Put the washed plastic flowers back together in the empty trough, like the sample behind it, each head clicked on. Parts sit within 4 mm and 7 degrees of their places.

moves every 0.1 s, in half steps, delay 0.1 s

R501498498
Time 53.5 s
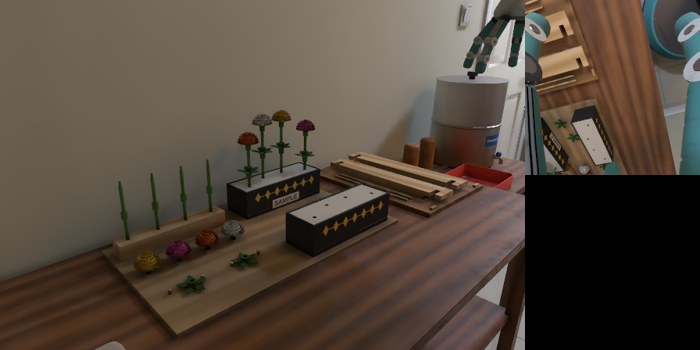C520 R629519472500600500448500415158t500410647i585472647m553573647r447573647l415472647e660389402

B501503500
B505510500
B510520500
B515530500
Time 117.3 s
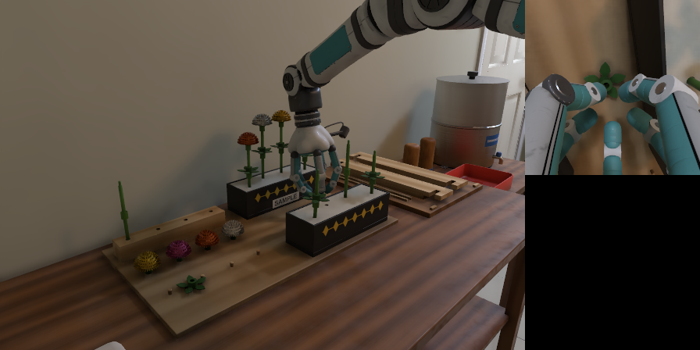C520 R528588474513598484454492412030t500477647i522493646m513518646r487519647l478493646e564487400

R503522500500504500500
R504542501500506500500
R506548500
R503538500
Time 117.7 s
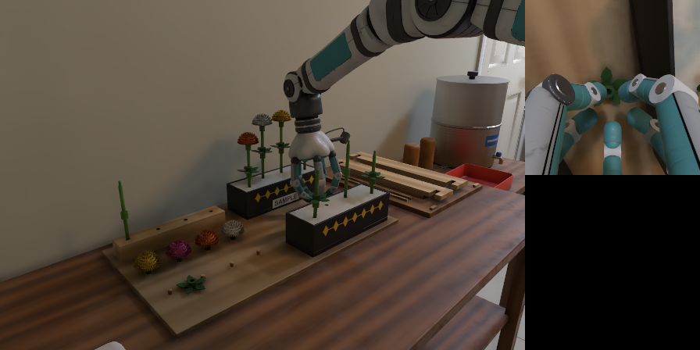C520 R529593474513598484452492413030t500477647i522493646m513518646r487519647l478493646e564491401

R501528498500502500500
R501516498
R501506498
hold
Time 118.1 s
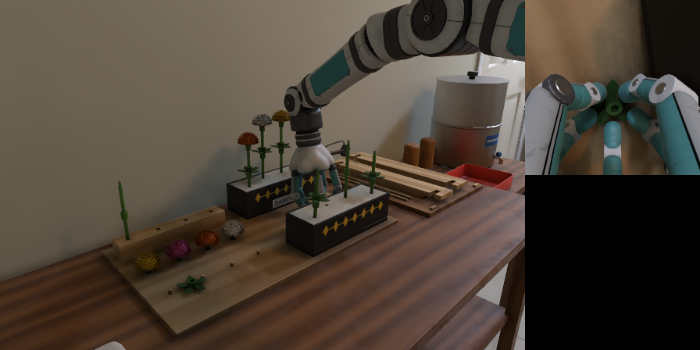C520 R529600474513598483450492414030t500477647i522493646m513518646r487519647l478493646e564496402

hold
hold
Rt500504500i497501500m498498500r502497500l503501500
Rt500505500i496502500m498497500r503496500l504501500
Rt500506500i496502500m497497500r503496500l504501500
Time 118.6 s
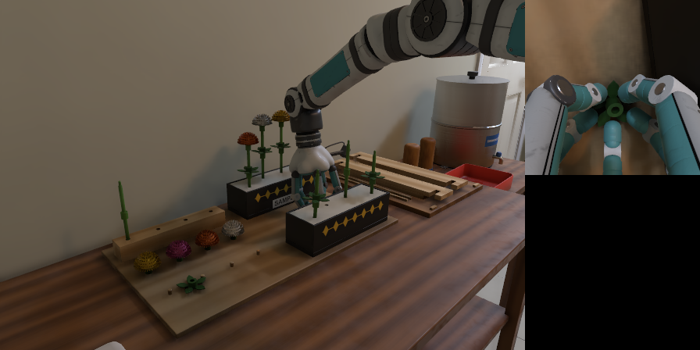C520 R529600474513598483450492414027t500479647i521493646m513518646r487517647l479493646e564496403

Rt500506500i496502500m497496500r503496500l504501500
Rt500506500i496501500r503496500l504501500
Rt500501499i495501500m497496500l504502500
Rt500500499i495501500m497496500r500499499l505502500
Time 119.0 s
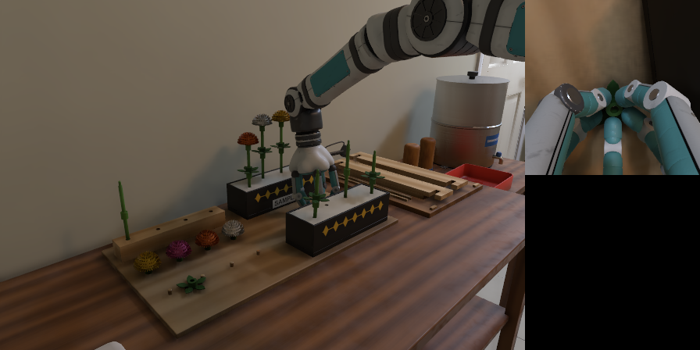C520 R529600474513598483451492413018t500484648i516495647m510514647r490515648l483494647e564496402

Ri495502500m499498500l506502500
Ri500500499m500500499l506502499
Rt500504498i495502497m497496497r504494497l505501497
Rt500507497i491503495m494492495r507489495l510503494
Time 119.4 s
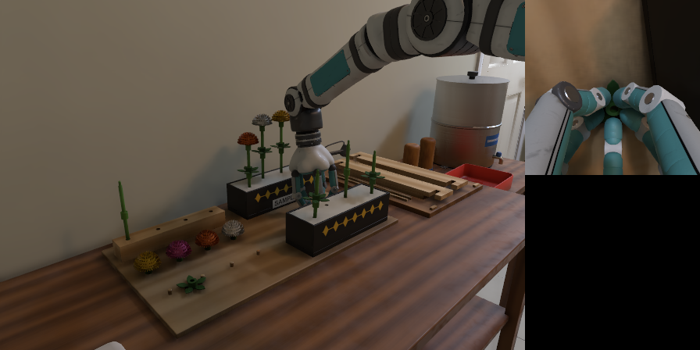C520 R529600474513598483451492413018t500483647i514495647m509513647r489516648l484495649e564496402

Rt500510495i487504493m492488493r509486492l514504491
R500500500506500505500
R496498505514500512500
R492496509521500515500
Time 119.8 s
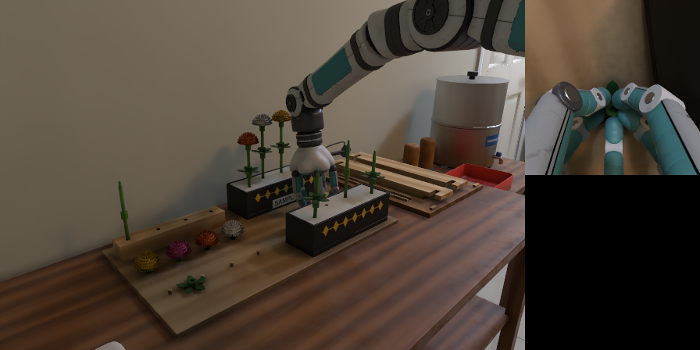C520 R529600475510599486451493413016t500484647i513495646m507511646r491515648l484495648e564494402

R492494509523500517500
R495494506518500513500
hold
R500496500
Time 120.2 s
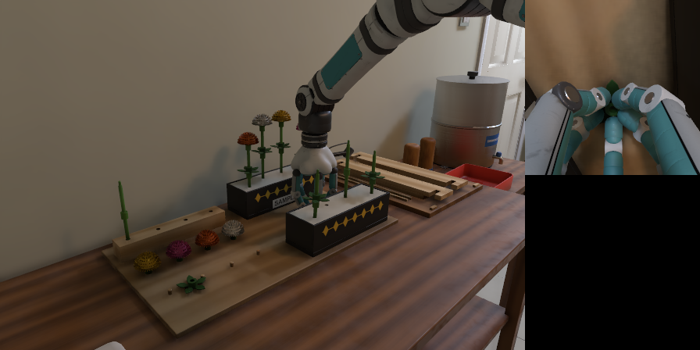C520 R527600477500600500451500413016t500483647i513495646m507511646r490515648l484495648e566483400

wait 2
Rt500509495i490504494m495491494r507488492l513504492
Rt500502497i498501497m500498497r503494495l505501495
Rt500495499i507498500m505506500r497502498l496499498
Rt500493500i510498500m507508501r495504499l493498499
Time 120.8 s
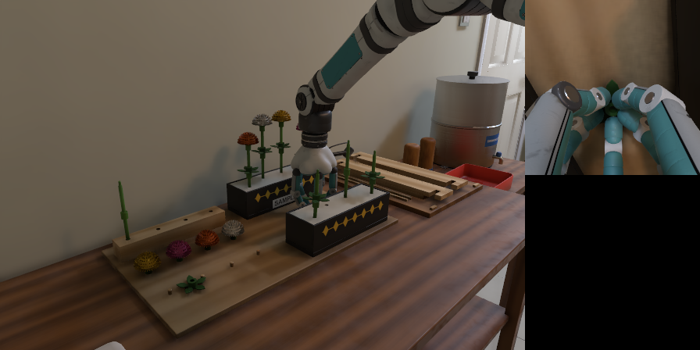C520 R527599477500600500451500413016t500483647i513495646m507511646r490515647l484495648e566483400

Rt500492501i510498501m507509502r495505500l492498500
Rt500496500i506499501m504505501l495498500
Rt500499500i502499501r499502501
hold
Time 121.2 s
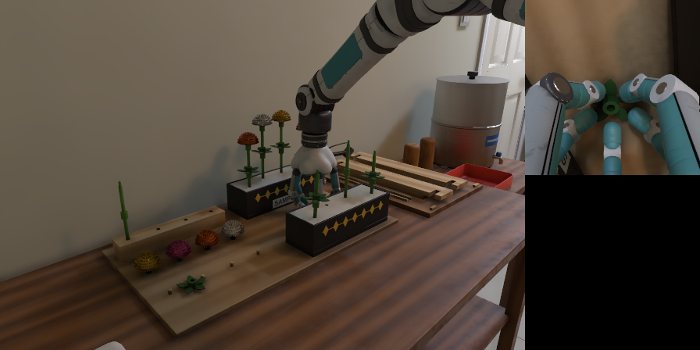C520 R527599477500600500451500413033t500475647i523493646m514520647r486519646l477493646e566483400

R501488498
R501468498
R501452498
R501448498
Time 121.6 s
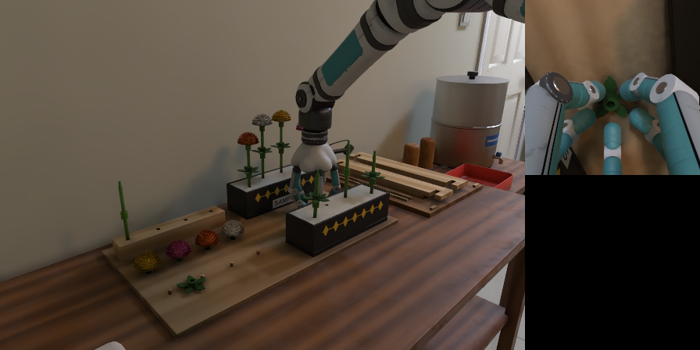C520 R527597477500600500451500413034t500476647i524492647m515520647r485520647l476492646e566481399

R501460496
hold
hold
R500498500
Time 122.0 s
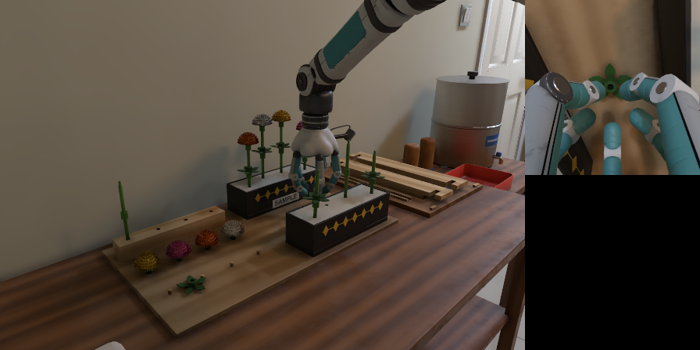C520 R527589477500600500451500413034t500476647i524492647m515520647r485520647l476492646e567476398

hold
R501510498500498500500
R502532501500496500500
R502544501502496501500
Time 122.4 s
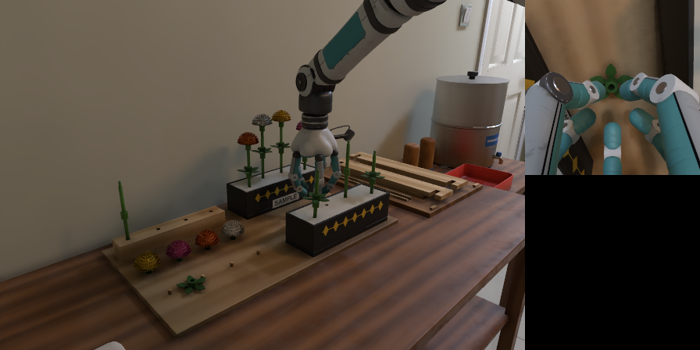C520 R527590477500600500452500412034t500476647i524492647m515520647r485520647l476492646e567477398

R502542501502496501500
R501530498
R501520498
R501512498
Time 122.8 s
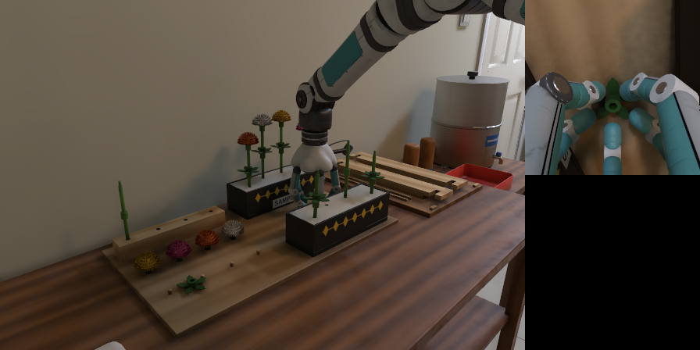C520 R527599478500600500454500411034t500476647i524492647m515520647r485520647l476492646e566482400

hold
hold
R500496497
hold
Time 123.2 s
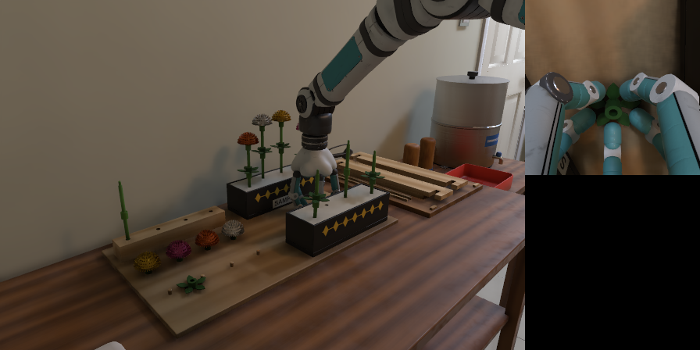C520 R527601478500600500454500411034t500476647i524492647m515520647r485520647l476492646e566484400

hold
Rt500502500i497501500m499499500r501498500
Rt500505500i494502500m497496500r503495500l504501501
Rt500505500r503495500
Rt500505500i494502499m497496500r504495499l504502500
Rt500505500i494502500m497496500r504495500l506502500
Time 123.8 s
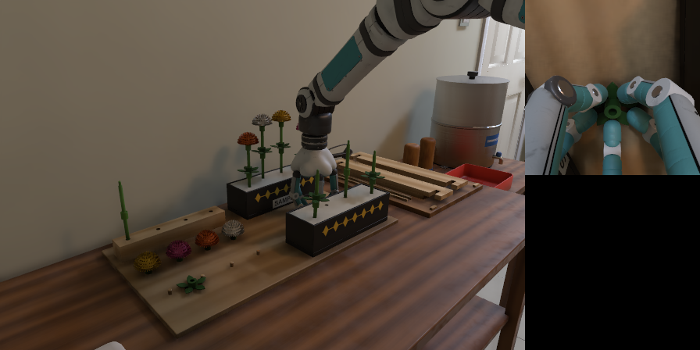C520 R527601478500600500454500411026t500480647i519494647m513518647r487517647l478493647e566484400

Rt500505500i494502500m497496500
Rt500505500i494502500m497496500r504495500l505502500
Rt500500499i498501498m499498499r502498498l507502499
Rt500505497i492503495m496494496r505494495l507502496
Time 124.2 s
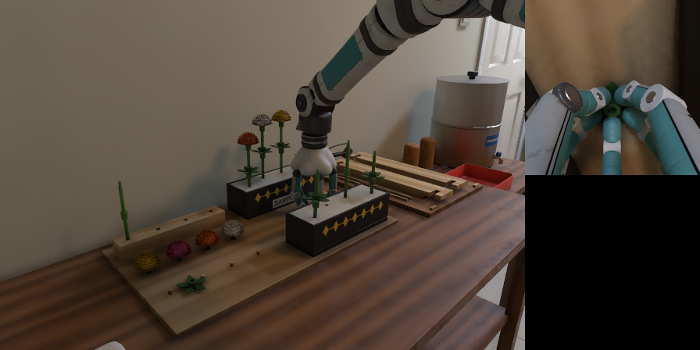C520 R527600478500600500454500411019t500483648i516495649m511515648r489514648l482494648e566483400

Rt500510494i485505491m492489492r509488491l513505492
Rt500514492i478507487m488484488r513482487l519506487
Rt500515492m488483488
R501496498i478507487
R501476498
